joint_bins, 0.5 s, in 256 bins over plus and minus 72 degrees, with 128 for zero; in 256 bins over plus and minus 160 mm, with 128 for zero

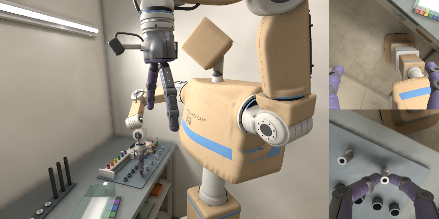R joints 77 51 -115 118 -60 -23 78, 268 -313 45, 1 3 -100, 29 96 3, 9, tips 0 -13 146, 0 13 146. L joints 167 5 -147 83 -84 79 -142, 328 244 554, 0 0 -100, 0 -100 0, 126, tips 0 75 146, 0 -74 147. Torso joints 648. Base. Camera 430 564 646, -32 -91 -25, -94 33 -1

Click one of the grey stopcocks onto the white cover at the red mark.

135 161 129 131 126 137 99 0 128 132 126 128 123 126 128 128 128 128 128 128 128 255 128 128 128 128 128 128 128 128 128 128
